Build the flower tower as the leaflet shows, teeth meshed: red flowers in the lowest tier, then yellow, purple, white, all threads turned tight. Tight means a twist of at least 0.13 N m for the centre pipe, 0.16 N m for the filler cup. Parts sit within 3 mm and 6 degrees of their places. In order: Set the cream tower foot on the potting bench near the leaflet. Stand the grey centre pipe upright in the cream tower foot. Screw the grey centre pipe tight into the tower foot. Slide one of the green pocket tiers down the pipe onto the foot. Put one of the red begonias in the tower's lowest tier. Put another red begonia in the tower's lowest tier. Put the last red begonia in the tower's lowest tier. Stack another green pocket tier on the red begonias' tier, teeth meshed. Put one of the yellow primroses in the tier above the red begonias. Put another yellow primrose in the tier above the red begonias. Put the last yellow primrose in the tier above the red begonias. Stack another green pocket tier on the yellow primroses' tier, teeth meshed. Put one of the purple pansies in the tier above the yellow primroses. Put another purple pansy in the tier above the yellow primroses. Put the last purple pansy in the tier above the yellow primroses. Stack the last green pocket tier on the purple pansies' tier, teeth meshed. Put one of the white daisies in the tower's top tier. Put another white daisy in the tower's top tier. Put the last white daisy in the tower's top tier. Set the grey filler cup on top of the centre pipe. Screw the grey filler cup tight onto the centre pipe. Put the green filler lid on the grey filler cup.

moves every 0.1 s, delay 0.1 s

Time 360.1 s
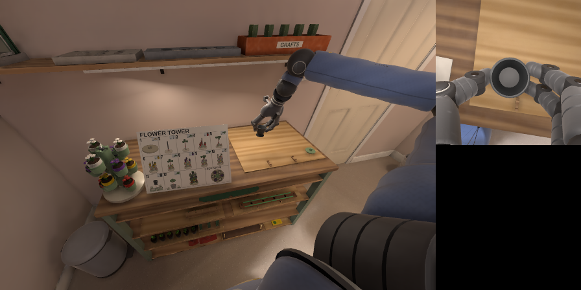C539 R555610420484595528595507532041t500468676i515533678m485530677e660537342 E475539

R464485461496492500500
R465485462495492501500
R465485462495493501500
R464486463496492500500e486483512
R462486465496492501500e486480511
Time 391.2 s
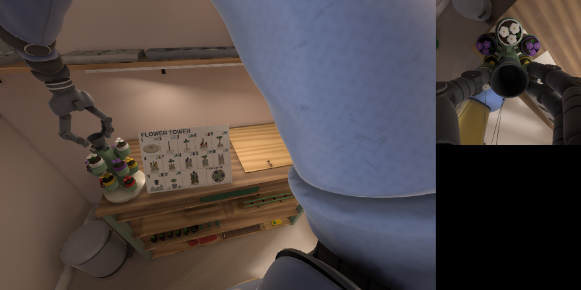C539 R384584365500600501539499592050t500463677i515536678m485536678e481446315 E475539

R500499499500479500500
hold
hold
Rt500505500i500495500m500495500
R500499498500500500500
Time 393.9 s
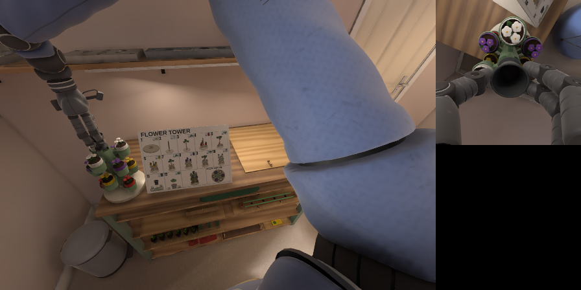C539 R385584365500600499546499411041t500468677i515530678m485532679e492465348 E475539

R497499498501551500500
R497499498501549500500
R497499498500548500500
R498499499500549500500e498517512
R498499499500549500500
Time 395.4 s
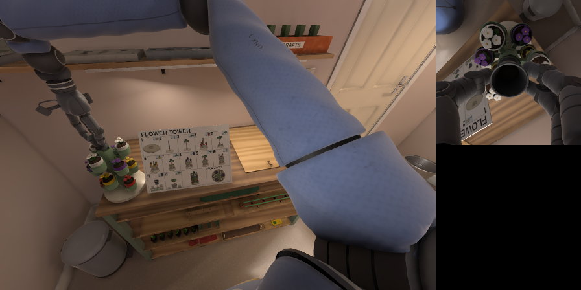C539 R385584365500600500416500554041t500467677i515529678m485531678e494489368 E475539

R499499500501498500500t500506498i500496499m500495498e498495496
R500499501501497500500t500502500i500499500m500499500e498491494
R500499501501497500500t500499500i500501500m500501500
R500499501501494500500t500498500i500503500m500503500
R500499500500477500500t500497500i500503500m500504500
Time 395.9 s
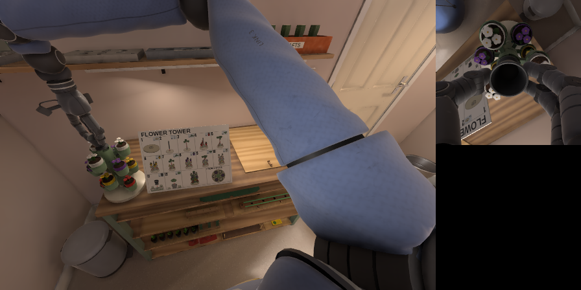C539 R385584365500600500415500552043t500465677i515530678m485531678e494487366 E475539

R499499499500459500500t500497500i500503500m500504500e499490493
R499498498500452500500m500503500
R499498498500452500500t500499500e498487490
R499499499500452500500i500501500m500502500
R499499499500451500500i500502500m500501500
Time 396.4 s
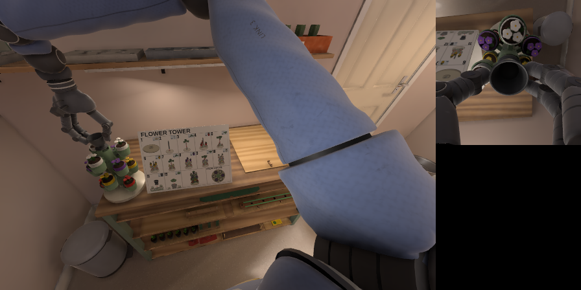C539 R385584365500600500403500475050t500462677i515534678m485536678e494479361 E475539

R499499499501452500500t500501500e498486488
R500499498501453500500
R499498498500451500500e497485486
R499498499500450500500m500499500
R499498499500450500500
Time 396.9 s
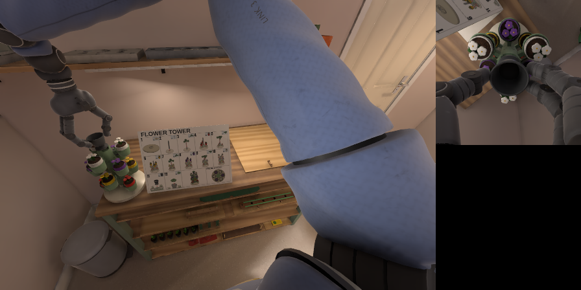C539 R384584365500600499455499411051t500463677i515536678m485537678e493472355 E475539

R499499499500449500500e495485483
R499499499500449500500
R499499498501450500500
R499499498501450500500e494485481
R499498498500450500500
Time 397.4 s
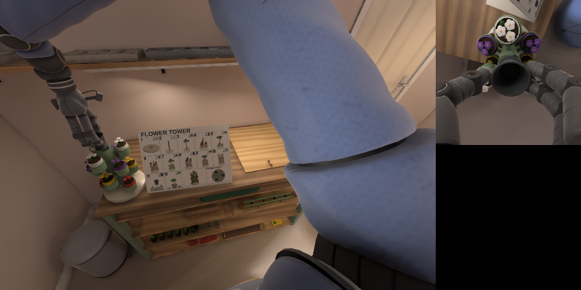C539 R384584365501600500558499418051t500463677i515536678m485536678e491460343 E475539

R499498498500450500500
R499499498500449500500e493488480
R499499498500450500500
R500498498500450500500
R500498498500450501500e493490479
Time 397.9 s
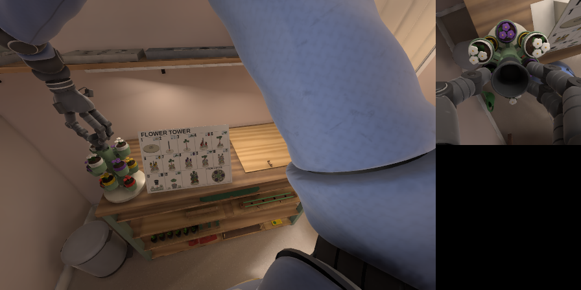C539 R384584365501600500600499493051t500463677i515536678m485536678e488454333 E475539

R500498499500450501500
R500499498500449500500
R500499498500449500500
R500499498500452500500
R500498499500457500500
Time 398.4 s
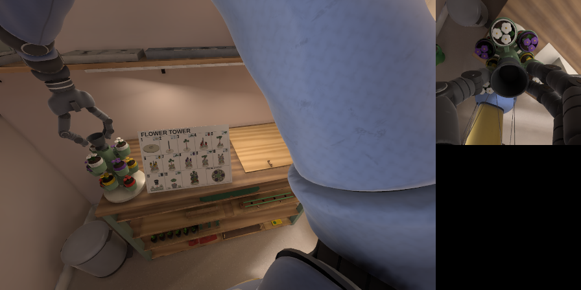C539 R384584365501600500561499579051t500463677i515536678m485536678e484448319 E475539

R500499499500464500500e495500495
R500499499500479500500
hold
hold
Rt500506500i500495500m500494500
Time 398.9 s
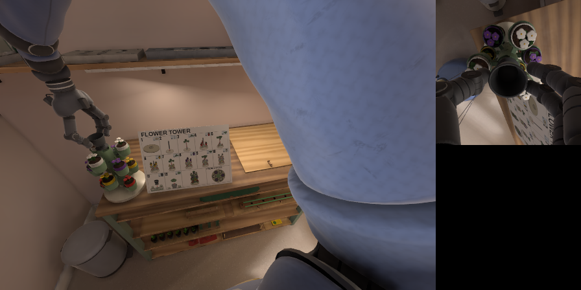C539 R384584365500600500513500599051t500463677i515536678m485536678e481447315 E475539

hold
Rt500501500i500495500m500494500
Ri500495500m500499499
Rt500504499i500499500m500498499
Rt500509498i500498499m500496499
Rt500512497i500496499m500493499
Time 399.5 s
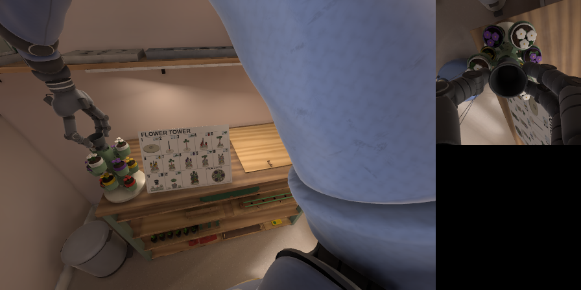C539 R384584365500600500513500599043t500465677i515530678m485532678e482447315 E475539

Ri500495498m500492498
R500498499500505500500i500495499
R500498500500524500500
R500498500500543501500
R500498500500551501500
R500499499500551500500
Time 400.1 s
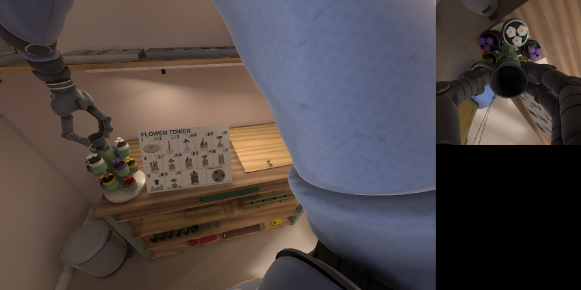C539 R384584365500600500556500583041t500466677i515529678m485531678e485449323 E475539

R500498498500551500500
R500498498500552500500
R499499499500551500500
R499498498500550500500
R499499498500551500500e503516522
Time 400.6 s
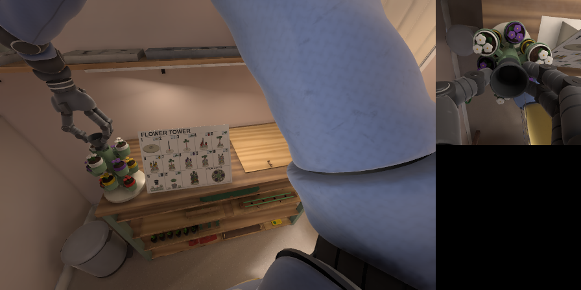C539 R384584365500600500600500498041t500467677i515529678m485532678e490456337 E475539

R499499498500551500500
R499498497500551500500
R498499498500551500500
R498499498500551500500e501519520
R498499498500551500500
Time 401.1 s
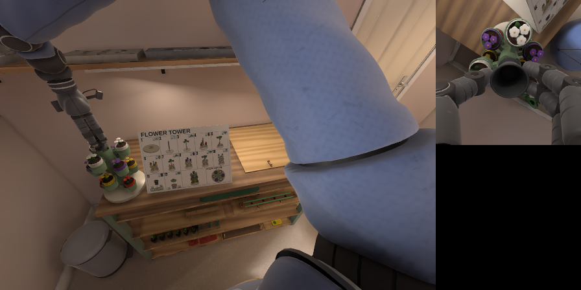C539 R385584365500600499553499415041t500468677i515530678m485532678e492466349 E475539

R498499498501551500500
R498499498501552500500e500519516
R497499498500550500500
R497499498500549500500
R497499499501549500500e499517512
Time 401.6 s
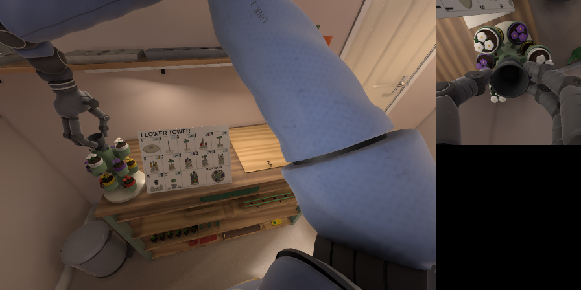C539 R385584365500600499459499409041t500468677i515530678m485532678e494476359 E475539

R497499499501547500500
R497499499500530500500
R498499500500510500500
hold
hold
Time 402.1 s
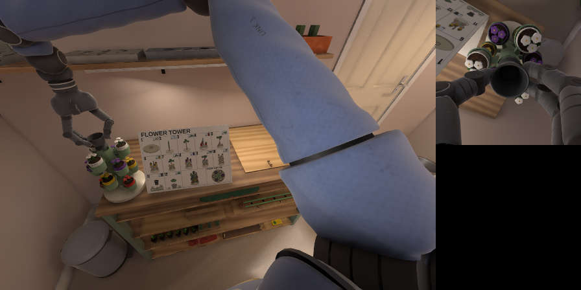C539 R385584365500600499416499445041t500467677i515530678m485532678e494480362 E475539

R498499499501512500500t500510497i500493498m500490498e498490491
R498499499501525500500t500511497i500492498m500489498e498482485
R498499499501529500500e498491492
R498498500501530501500t500512497i500492498e498497497
R498498501500530501500e499497497
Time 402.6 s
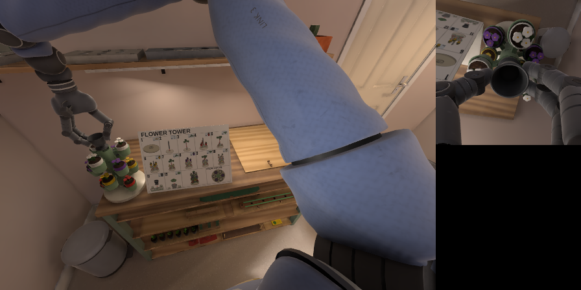C539 R385585365500600500402500479040t500467677i515529677m485531678e494475359 E475539

R498499500500527500500
R498499500500517500500
hold
R501498501501501500500
hold
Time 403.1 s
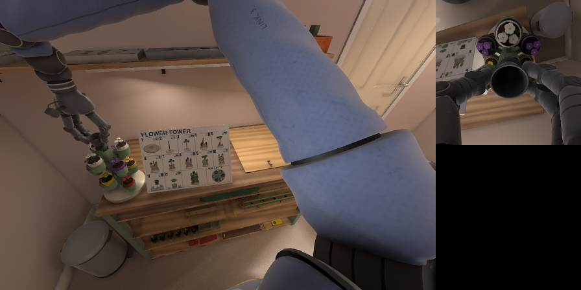C539 R384585365500600499401500511040t500468677i515529677m485532678e494476359 E475539

hold
Rt500508498i500494499m500491498
R501498501500499500500t500503499i500498499m500497499
R501498501500498500500t500499500i500501500m500501500
Rt500498500i500502500m500502500
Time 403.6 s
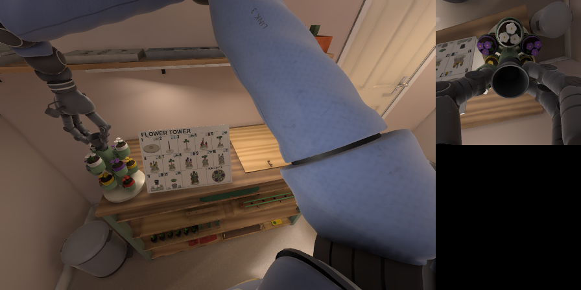C539 R385584365499600500400499509042t500468677i515531678m485534679e494476359 E475539

R500497501501498500500t500496500i500502500m500502500
R500495500501497500500t500495500i500503500m500503500
R500488499500497500500t500490500i500509500m500509500
R502481498i500509499m500507499e502490493
R513480498500499502500i500508499
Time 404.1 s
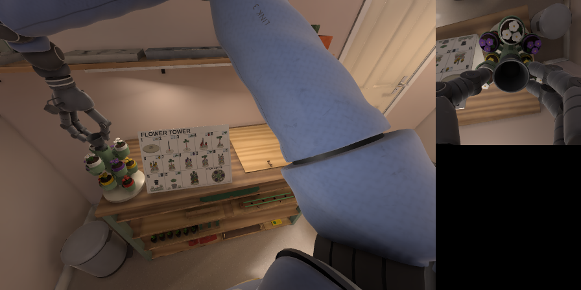C539 R385581365499600500400499506058t500460677i515540678m485540679e495474358 E475539

R526483498499499504500t500505500i500496500m500494500e537491511
R539490499498500506500t500512500i500489500m500488500e553493518
R547496499497500507500t500512500i500489500m500488500e564499524
R551499500497499507500t500511500i500488500m500488500e569506526
R551502502498499506500t500505500i500495500m500495500e566510522
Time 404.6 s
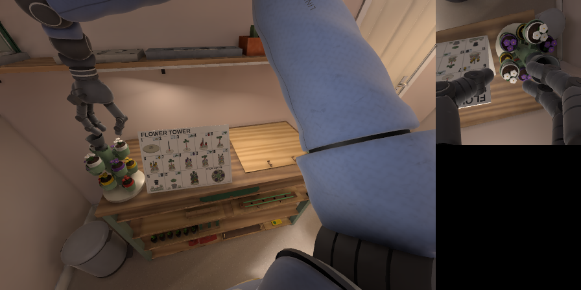C539 R406575365488599497401488505039t500470677i515532678m485530678e526470366 E475539

R551506503499500504500t500503500i500496500m500496500e563511518
R551508505500500503500i500500501m500499500e559511513
R549510507501500502500t500504499i500497500m500496499e554511509
R549512508502500501500t500501500i500499500m500499500e551511506
R549513509503500500500t500504499i500497499m500497499e549510504
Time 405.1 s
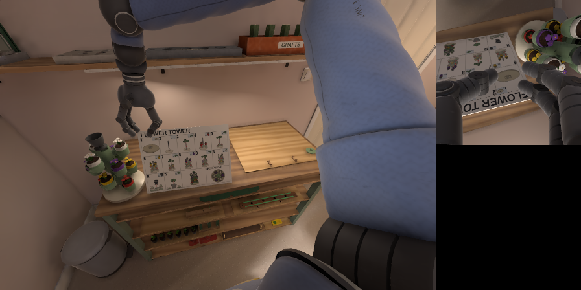C539 R434581369481598499402481505030t500474676i515528678m485525678e559474372 E475539

R549513509503500500500t500499500i500498500m500501500e548511502
R549513509503500500500i500498500e550513501
R549514509503500500500e550515499
R549514509503500500500e551516497
R549514508503500500500e551517495
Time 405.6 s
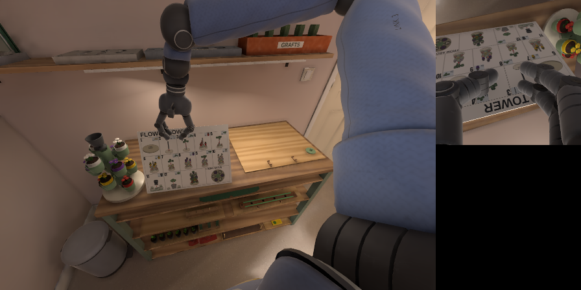C539 R462589375479598504402479504030t500474676i515526678m485526678e587482372 E475539

R549514507503500501500e552519492
R549515506503501500500
R549516506503501500500
R549516506504500500500e553527487
R549516504504500500500e552527483
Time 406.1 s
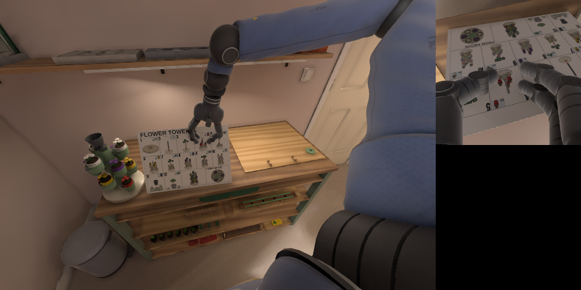C539 R490598380477597510403476503030t500474676i515526678m485526678e616494366 E475539

R550516503503500500500e553530480
R549516504503500500500e553535479
R548516505503500500500e551539477
R549516506503501500500e550541473
R549515508504501500500e547543470
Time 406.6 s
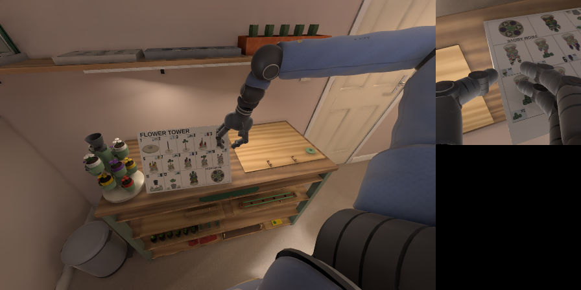C539 R515607383475596515403474502030t500473676i515526678m485526678e639509356 E475539

R549514509504500499500e543544469
R548513510503500499500e540544467
R548512512503501498500
R548511514503501498500
R548510516503501498500
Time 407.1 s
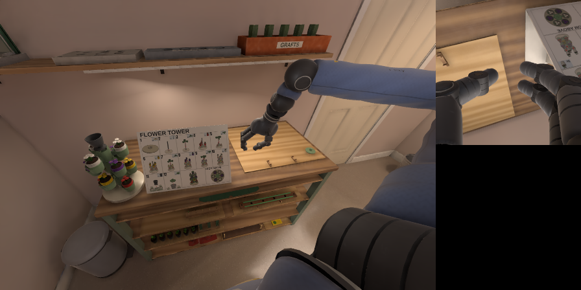C539 R542615389475594521403474501030t500473676i515526678m485526678e662534339 E475539

R549510517503501498500
R548509516503501498500
R547509516504501497500
R546509516
R544508516503501498500
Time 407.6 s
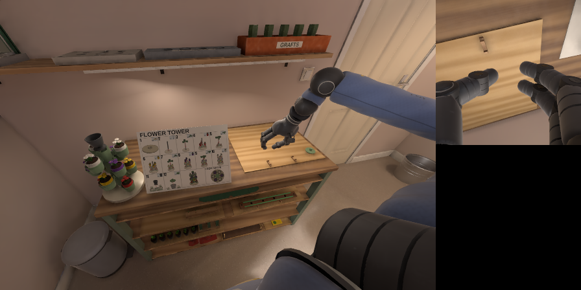C539 R571622400477594526403476500030t500473676i515526678m485526678e676560318 E475539

R542507515503501498500
R539507513503501498500
R539507514503501498500e508513477
R543507516503501498500
R546508517503501498500
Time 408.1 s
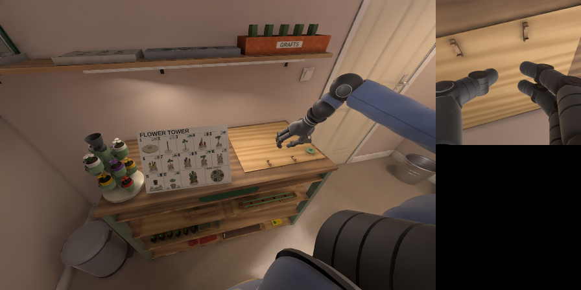C539 R592627408479593530402478500030t500473676i515526678m485526678e680569307 E475539

R548509517504501498500e505518477
R548509517504501498500e504518479
R547509517504501498500e503514482
R547509516504501498500e502512485
R548508517503501498500e502509487
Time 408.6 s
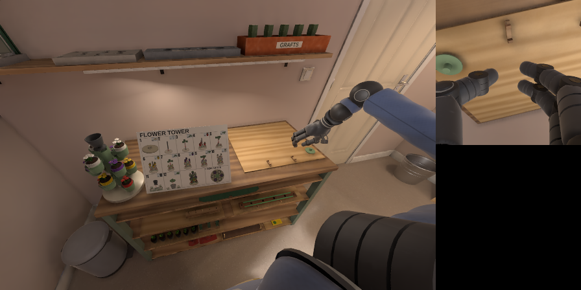C539 R619633418481592536402480499030t500473676i515526678m485526678e683577296 E475539

R548509517503501498500e502506489
R544508516504501498500e501507491
R539506514
R528503510503501499500e502495495
R516501506e503490495
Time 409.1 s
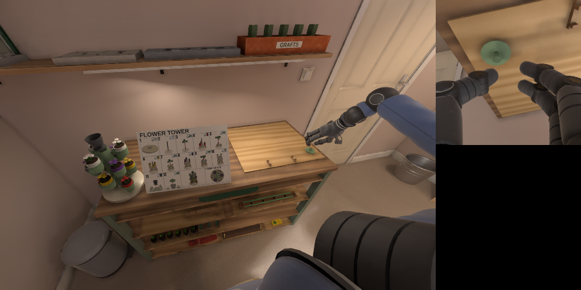C539 R643639427483590540402482499030t500473676i515526678m485526678e683580291 E475539

R507499502
hold
R500497500501500499500
hold
R499498499
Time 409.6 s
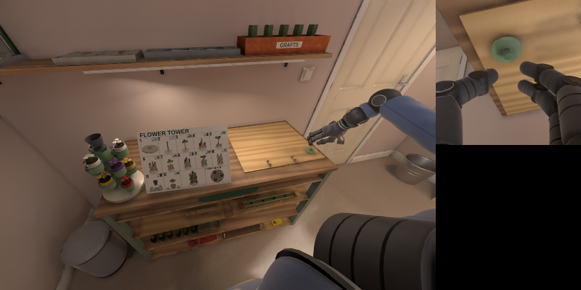C539 R646639428484590541401483499030t500473676i515526678m485526678e684578289 E475539

R496502501
R495507502t500503500i500496500m500497500e501491503
R496513501t500501500i500499500m500499500e501492502
R497516500500501500500t500504499i500497499m500497499e500499501
R499514500t500500501i500499500m500501500
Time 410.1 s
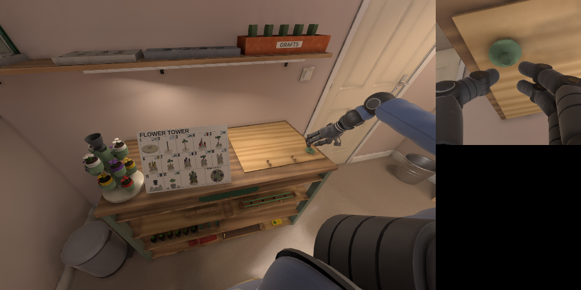C539 R645644429484590541401483499026t500475676i515524678m485524678e684575290 E475539

R500511499t500502500i500498500m500498500
R499506498t500500501i500499501
R499503498t500502499i500499500m500499500
Rt500505498i500497499m500497499
Rt500499501i500499500m500499501
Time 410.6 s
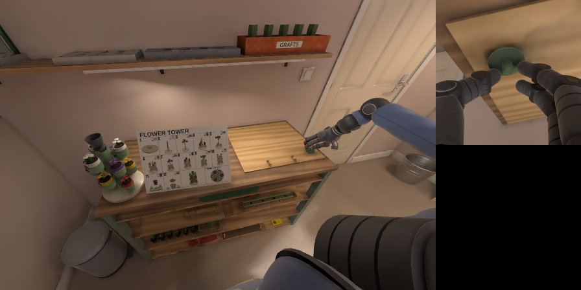C539 R645649430485590541401483500021t500479675i515521678m485522677e684576290 E475539

Rt500501501i500497500m500498501
R499499499t500502502i500496501m500497501
Rt500503501m500495500
Rt500504500i500495500m500495500
Rt500505500i500499500m500495500
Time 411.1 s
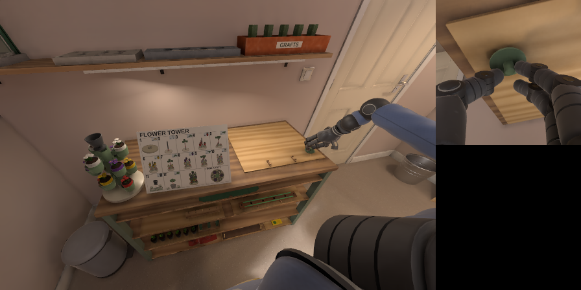C539 R645649430485590541401483500012t500483676i515518679m485517678e685576290 E475539

Rt500505500m500495500
Rt500499500m500495500
Rm500494500
Rm500494500
Rt500501500i500498500m500499500
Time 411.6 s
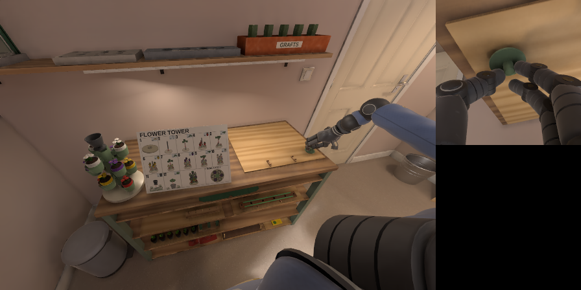C539 R645649430484590541402483500007t500484676i515517678m485509678e684576290 E475539

Rt500505499i500496499m500499499
Rt500508498i500494498m500498498
Rt500508497i500493497m500496497
Ri500492497
Rm500498499
